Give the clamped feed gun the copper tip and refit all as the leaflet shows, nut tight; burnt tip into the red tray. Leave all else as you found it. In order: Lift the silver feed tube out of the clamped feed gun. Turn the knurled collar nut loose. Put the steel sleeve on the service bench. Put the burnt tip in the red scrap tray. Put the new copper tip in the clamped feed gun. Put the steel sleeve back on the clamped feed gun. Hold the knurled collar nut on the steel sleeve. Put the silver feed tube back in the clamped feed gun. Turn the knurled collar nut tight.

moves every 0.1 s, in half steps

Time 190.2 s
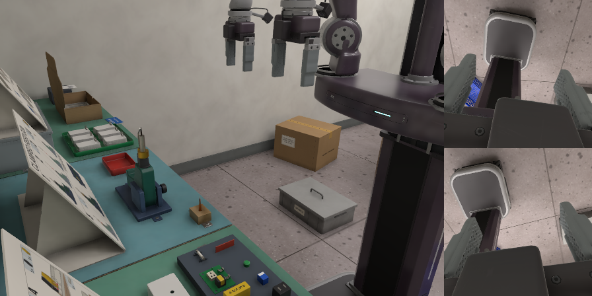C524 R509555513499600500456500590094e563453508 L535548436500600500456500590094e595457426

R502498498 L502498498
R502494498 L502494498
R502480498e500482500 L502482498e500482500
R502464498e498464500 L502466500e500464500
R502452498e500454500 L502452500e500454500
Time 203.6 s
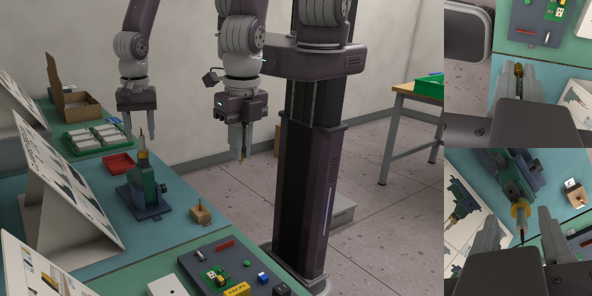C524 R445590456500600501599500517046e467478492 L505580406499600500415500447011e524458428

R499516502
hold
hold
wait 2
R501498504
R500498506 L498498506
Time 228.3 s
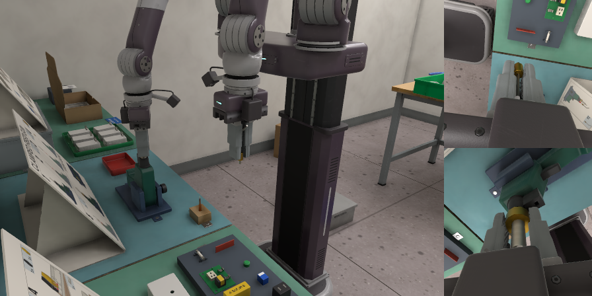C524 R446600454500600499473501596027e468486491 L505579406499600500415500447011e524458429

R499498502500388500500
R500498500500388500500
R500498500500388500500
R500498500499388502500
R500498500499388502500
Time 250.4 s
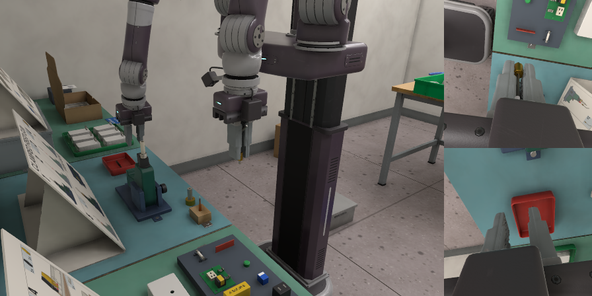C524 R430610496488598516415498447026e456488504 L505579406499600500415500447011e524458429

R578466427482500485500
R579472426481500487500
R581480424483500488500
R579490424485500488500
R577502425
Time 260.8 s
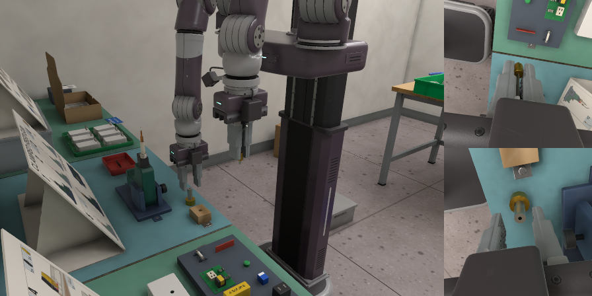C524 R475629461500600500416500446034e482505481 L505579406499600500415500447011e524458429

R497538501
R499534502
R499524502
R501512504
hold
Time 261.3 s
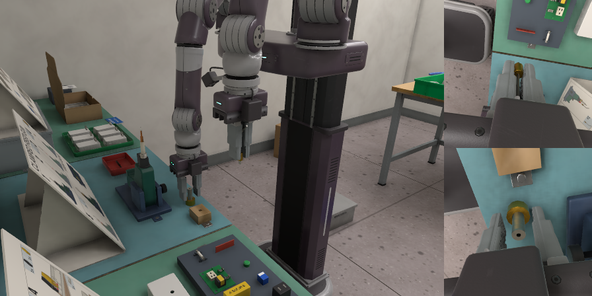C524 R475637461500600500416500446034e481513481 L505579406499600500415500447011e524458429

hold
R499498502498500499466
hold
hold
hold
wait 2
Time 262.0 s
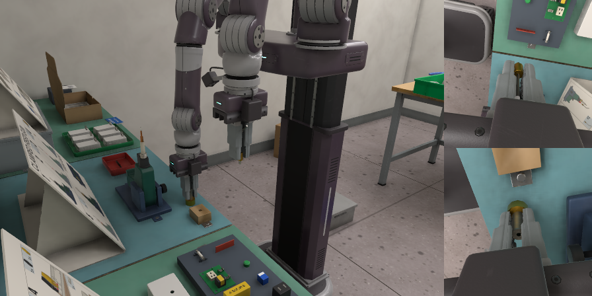C524 R475637461500600499416500446013e481513481 L505579406499600500415500447011e524458429

R501486503
R501472503
R501448503
R501426503
R501408503
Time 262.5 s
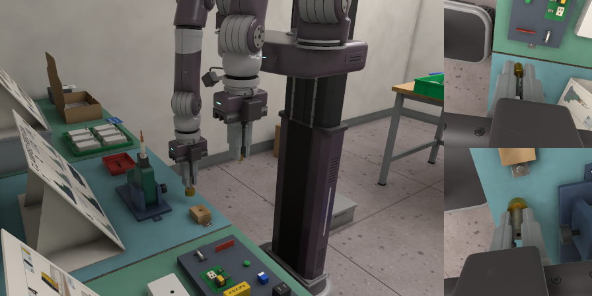C524 R475627461500600498416499446013e481502481 L505579406499600500415500447011e524458429

R501400503
R496398501
R485398499
R473400497
R462404493
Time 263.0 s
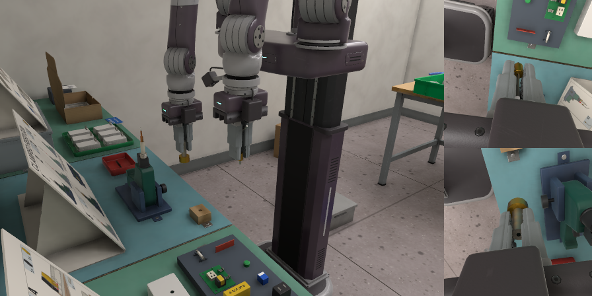C524 R471598460500600498416499446013e481478487 L505579406499600500415500447011e524458429

R452410492502500501500
R446412492
R444414491
R443416489
R443426489
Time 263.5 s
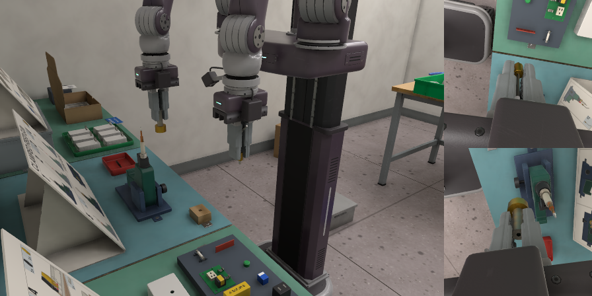C524 R458577457500600499416499446013e477464495 L505579406499600500415500447011e524458429

R444442489
R449472493
R457500496
R473528497
R490544499
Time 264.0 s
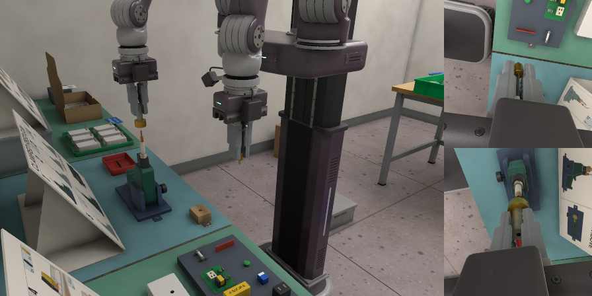C524 R446574454500600500416500446013e472465497 L505579406499600500415500447011e524458429

R499542502
R503530503
R503514503
hold
hold
R501506503
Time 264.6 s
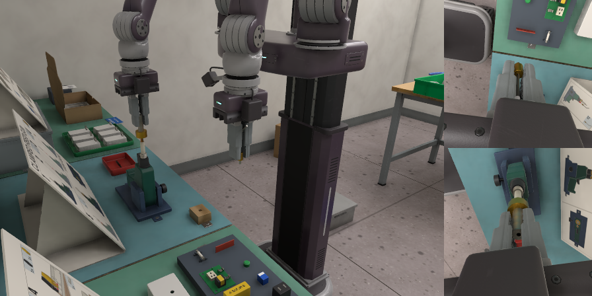C524 R446580454500600499416499446013e470470495 L505579406499600500415500447011e524458429

R501514503
R501514503
R499512502
R501512503
R501512503
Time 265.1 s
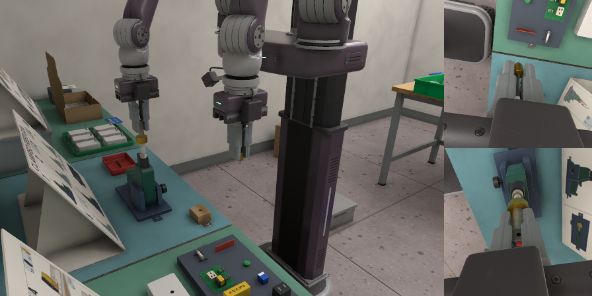C524 R446584454500600499416499446013e470473493 L505579406499600500415500447011e524458429

R501512503
R501510503
hold
R501500503
hold
hold
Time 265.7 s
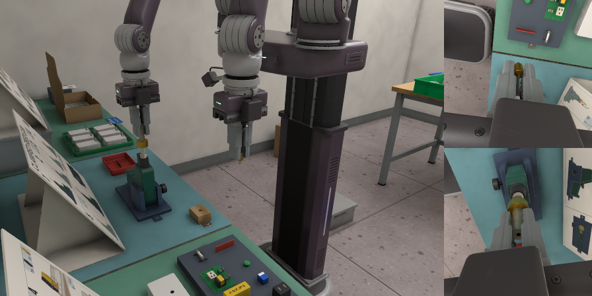C524 R446586454500600499416499446013e469475493 L505579406499600500415500447011e524458429

R499506502
R499516502
R501522503
R501524503
R501522503
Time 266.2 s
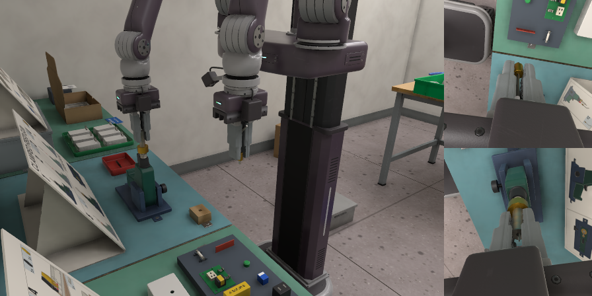C524 R446590454500600499416499446013e468479491 L505579406499600500415500447011e524458429

R499518502
hold
R501502503
hold
hold
R501498503500500500523
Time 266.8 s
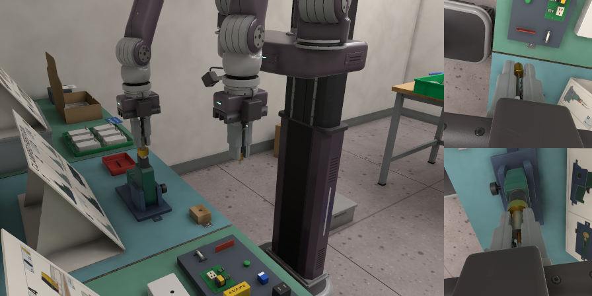C524 R446594454500600499416499446013e468481491 L505579406499600500415500447011e524458429

hold
hold
hold
R501504504
R501516504
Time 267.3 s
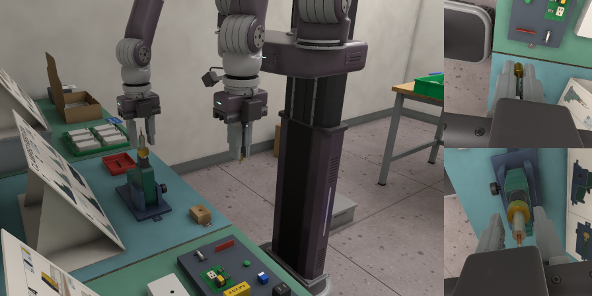C524 R446595454500600499416499446036e468481491 L505579406499600500415500447011e524458429

R499524502
R499526502
R499518502
R501508503
hold
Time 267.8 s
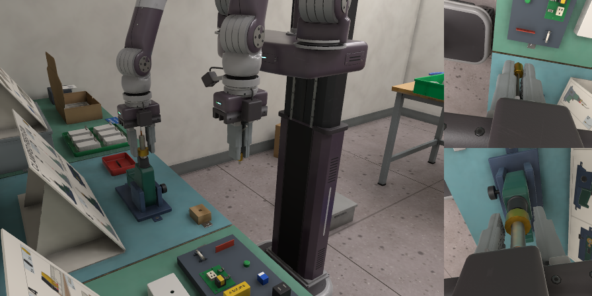C524 R446600454500600499416499446036e467486490 L505579406499600500415500447011e524458429

hold
R501498503500500500464
hold
R499498502
hold
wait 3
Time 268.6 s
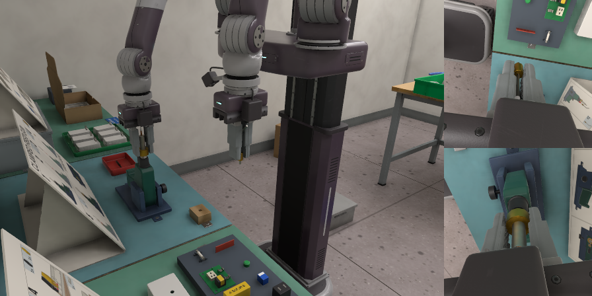C524 R446600454500600500416500446027e467486490 L505579406499600500415500447011e524458429

R499500502500508500500
R499500502500544500500
R499500502500586500500
R499500502499604502500
R499500502499608502500
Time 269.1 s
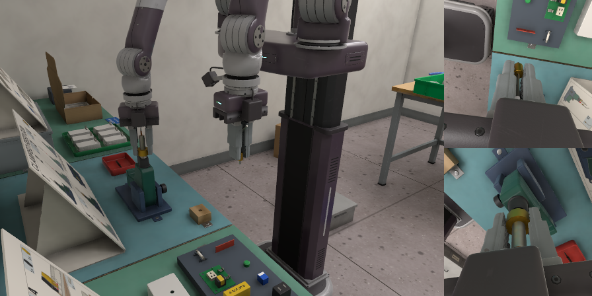C524 R446600454500600500400500496027e467486490 L505579406499600500415500447011e524458429

R499500502500608500500
R499500502499608502500
R501500503499608502500
R501500503499608502500
R501500503499608502500
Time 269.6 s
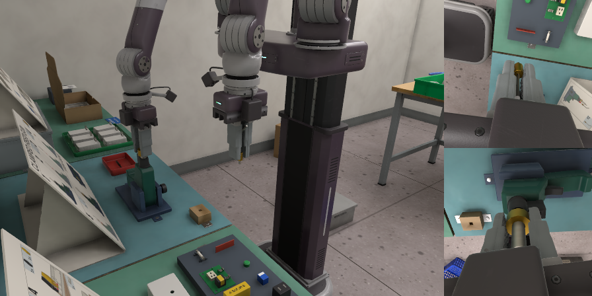C524 R446600454500600500444500583027e467486490 L505579406499600500415500447011e524458429

R501500503499608502500
R501500503499610502500
R501500503499610502500
R502500501500608500500
R502500501500608500500
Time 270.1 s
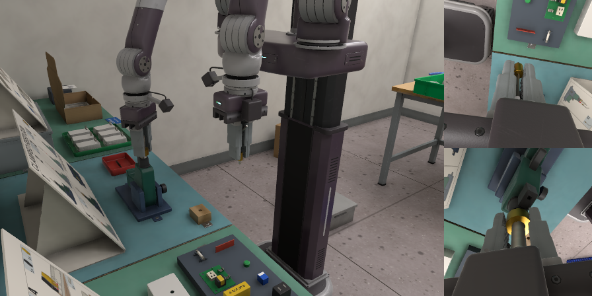C524 R446600454500600499540501592027e467486490 L505579406499600500415500447011e524458429

R502500501499608502500
R500500500500608500500
R500500500500610500500
R500500500499610502500
R500500500499608502500
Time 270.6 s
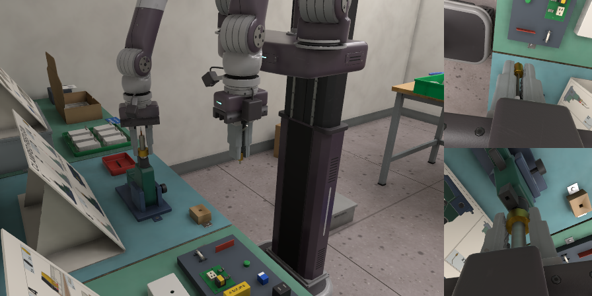C524 R446600454500600499597500524027e467486490 L505579407499600500415500447011e524458429

R500500500500600500500
R500500500500564500500
hold
hold
hold
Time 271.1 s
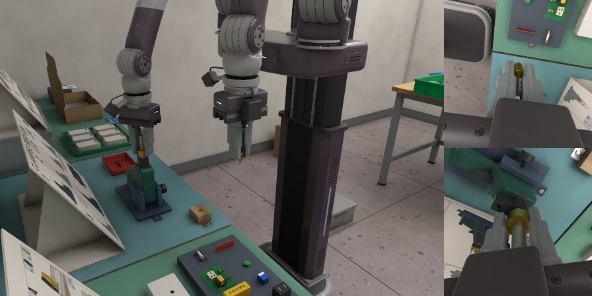C524 R446600454500600499594500467027e467486490 L505579407499600500415500447011e524458429

R500500500500500500510
hold
hold
hold
R501496504499474502500
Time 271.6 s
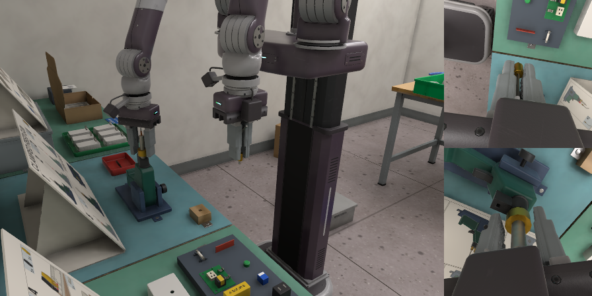C524 R446600454500600500594500466037e467486490 L505579406499600500415500447011e524458429

R501498504500430500500
R501498503500398500500
R501498503500388500500
R501498503500388500500
R501498503500388500500
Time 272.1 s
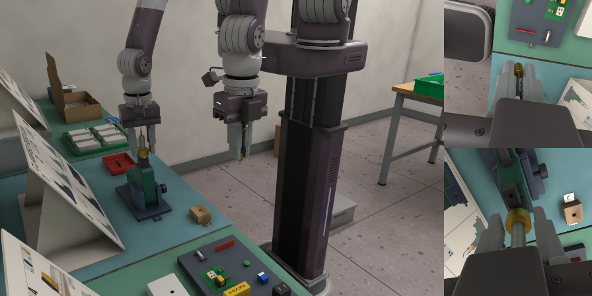C524 R446600454499600500587501550037e468486490 L505579406499600500415500447011e524458429

R499498502500388500500
R499498502501388498500
R501498503501388498500
R501498503500388500500
R501498503500388500500
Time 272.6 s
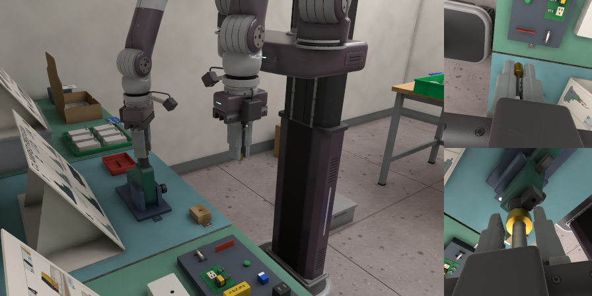C524 R446600454500600500511500599037e468486490 L505579406499600500415500447011e524458429

R501498503500388500500
R501498503500388500500
R499498504500388500500
R499498504501388498500
R501498503500390500500
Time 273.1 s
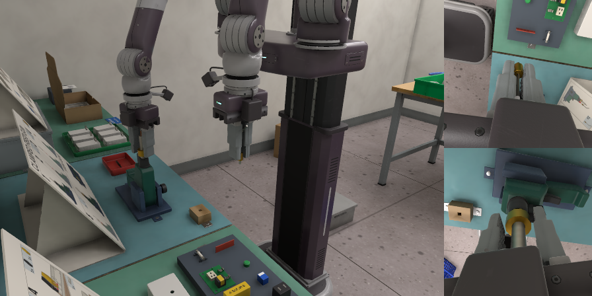C524 R446600454500600499414500550037e467486490 L505579406499600500415500447011e524458429

R501498503500388500500
R501498503500388500500
R501498503500388500500
R501500503500388500500
R501500503500388500500
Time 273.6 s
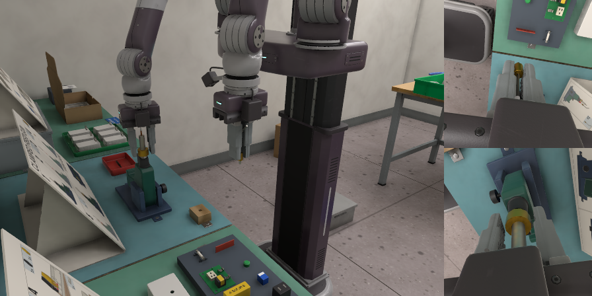C524 R446600454500600499408499460037e468486490 L505579406499600500415500447011e524458429

R501498503500388500500
R501498503500388500500
R499498504500388500500
R501498504500388500500
R501498503500388500500
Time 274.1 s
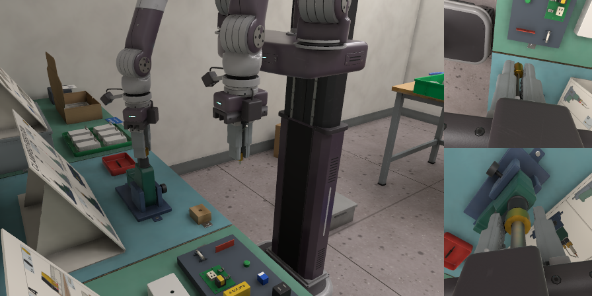C524 R446600454500600500499500400037e468486490 L505579406499600500415500447011e524458429

R501498503500412500500
R501498503500458500500
R501498503500490500500
hold
R499498502498500499464
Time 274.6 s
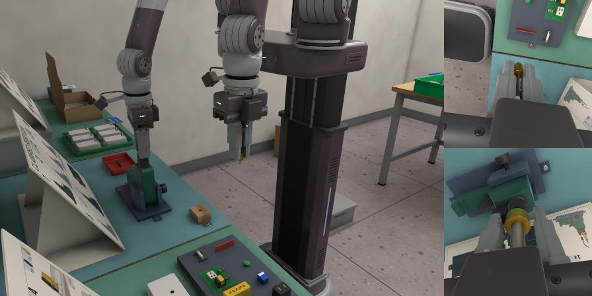C524 R446600454500600500538500408037e468487490 L505579406499600500415500447011e524458429

hold
hold
hold
R499498502499526502500
R499498502499570502500
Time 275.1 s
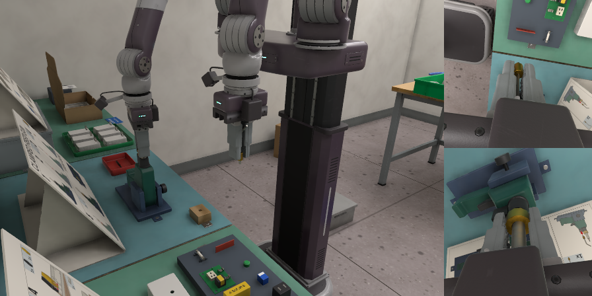C524 R446600454500600500531500405027e468487490 L505579406499600500415500447011e524458429

R499498502500602500500
R500498500499612502500
R500498500499610502500
R500498500499610502500
R500498500499612502500
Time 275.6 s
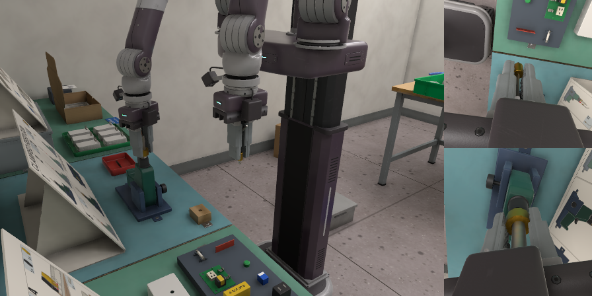C524 R446600454500600500438500422027e468487490 L505579407499600500415500447011e524458429

R500498500499614502500
R500498500499612502500
R500498500499612502500
R500498500499612502500
R500498500499612502500
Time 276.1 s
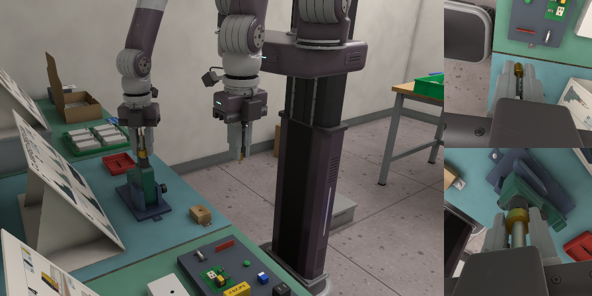C524 R446600454500600500401500516027e468487490 L505579406499600500415500447011e524458429

R500498500499612502500
R500498500499612502500
R500498500499612502500
R499498502501610503500
R499498502501612503500
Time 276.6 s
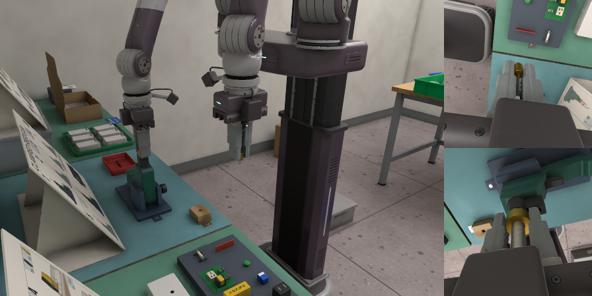C524 R446600454500600499464501593027e468487490 L505579406499600500415500447011e524458429

R499498502499612502500
R499498502499612502500
R499498502500612500500
R499498502500612500500
R499498502499612502500
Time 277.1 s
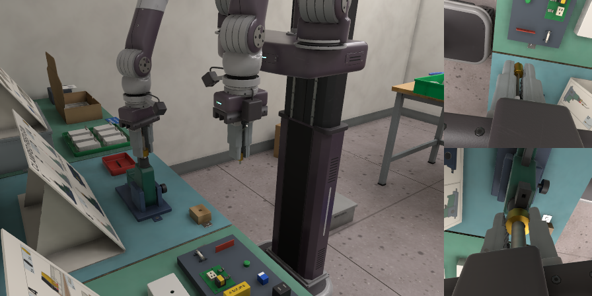C524 R446600454500600499563501578027e468487490 L505579406499600500415500447011e524458429

R499498502499612502500
R499498502500612500500
R499498502500612500500
R499498502501612503500
R499498502502586501500
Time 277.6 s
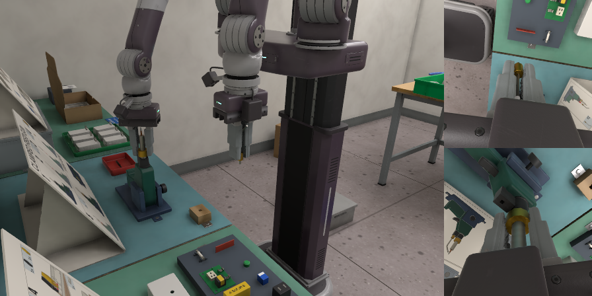C524 R446600454500600499599500485027e468487490 L505579406499600500415500447011e524458429

R499498502500542500500
hold
hold
R499498502499500502510
hold
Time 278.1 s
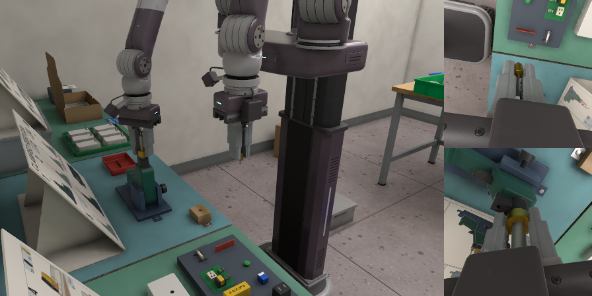C524 R446600454500600499594500466028e468487490 L505579406499600500415500447011e524458429

R499498502500498500500
hold
R503500503500492500500
R503498503500454500500
R501498503500412500500
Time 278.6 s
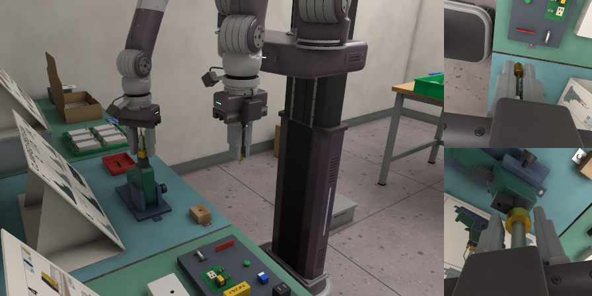C524 R446600454500600500598500480037e468487490 L505579406499600500415500447011e524458429

R501498503500392500500
R501498504500388500500
R501498504500386500500
R501498503500388500500
R501498503501388498500
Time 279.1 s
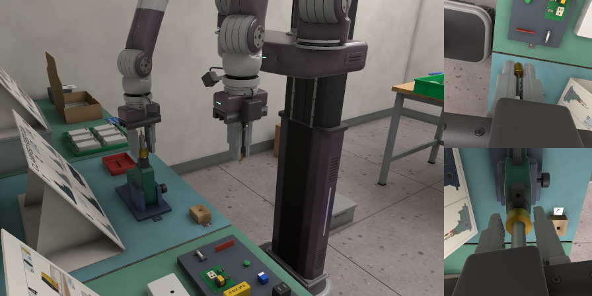C524 R446600454499600499567501574037e468487490 L505579406499600500415500447011e524458429

R499498502501388498500
R499500502500388500500
R501500503500388500500
R501498503500388500500
R501496503500388500500
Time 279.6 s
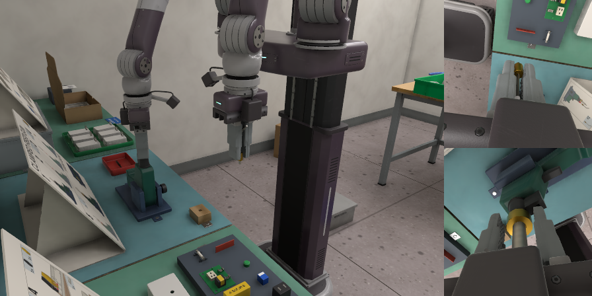C524 R446600454499600499469500595037e468487490 L505579406499600500415500447011e524458429

R501498504500388500500
R501498503501388498500
R499498502501388498500
R499498502500388500500
R501498503500390500500
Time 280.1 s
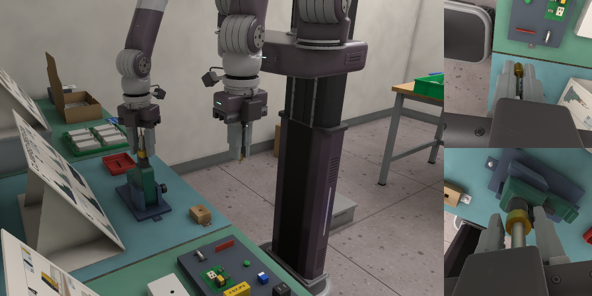C524 R445600454500600499402500521037e468487491 L505579406499600500415500447011e524458429

R501498503500388500500
R501498503500388500500
R501498504500388500500
R501498503500388500500
R501498503500388500500
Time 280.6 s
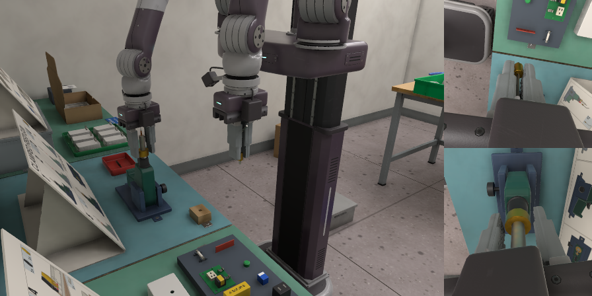C524 R446600454500600500432500426037e468487490 L505579406499600500415500447011e524458429

R501498503500388500500
R501498503500388500500
R499498502500388500500
R499498502500396500500
R501498504498434499500
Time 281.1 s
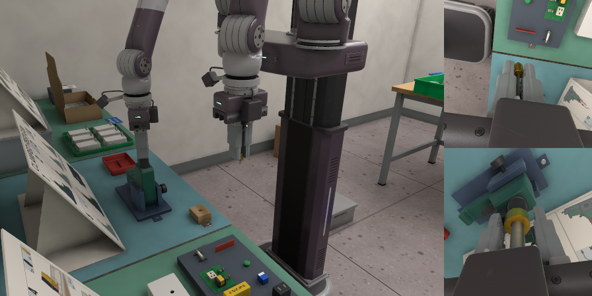C524 R446600454499600500528500404037e468487490 L505579406499600500415500447011e524458429

R501498504498476499500
hold
R501500503500500500464
hold
hold
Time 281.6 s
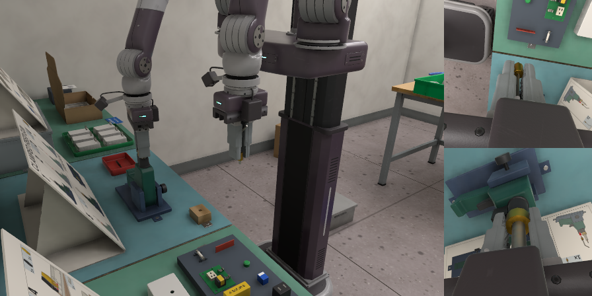C524 R446600454500600499538500408027e468487491 L505579406499600500415500447011e524458429

hold
R499498502500508500500
R499498502500548500500
R499498502500590500500
R499498502500608500500
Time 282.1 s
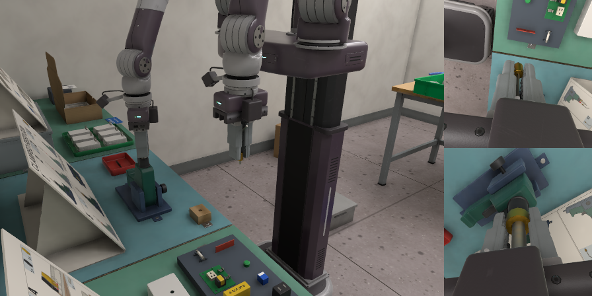C524 R446600454500600499515500401027e468487491 L505579406499600500415500447011e524458429

R500498500499610502500
R500498500499612502500
R500498500500612500500
R500498500500612500500
R500498500499612502500
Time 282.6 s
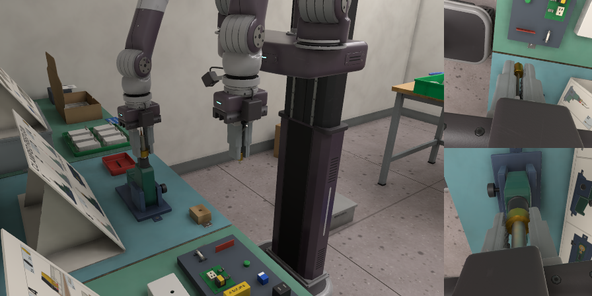C524 R446600454500600500423500437027e468487491 L505579407499600500415500447011e524458429

R500498500499612502500
R500498500499612502500
R500498500499612502500
R500498500499612502500
R500498500499612502500
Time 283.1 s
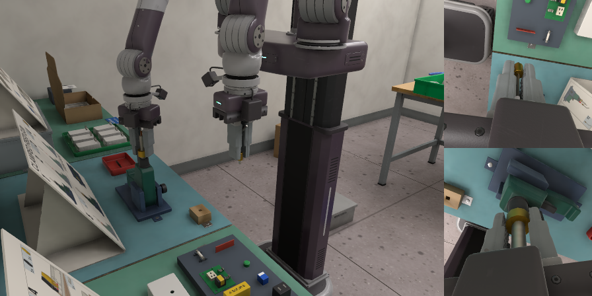C524 R446600454500600499411500545027e468487491 L505579406499600500415500447011e524458429

R500498500499612502500
R500498500499612502500
R500498500499612502500
R499498502499612502500
R499498502500612500500
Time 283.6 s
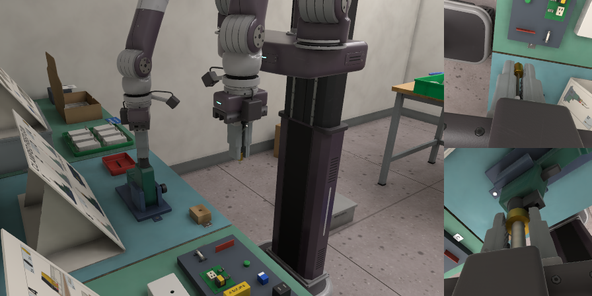C524 R446601454500600499484501599027e468487491 L505579406499600500415500447011e524458429

R499498502500612500500
R499498502502612501500
R499498502500612500500
R499498502499614502500
R499498502499614502500
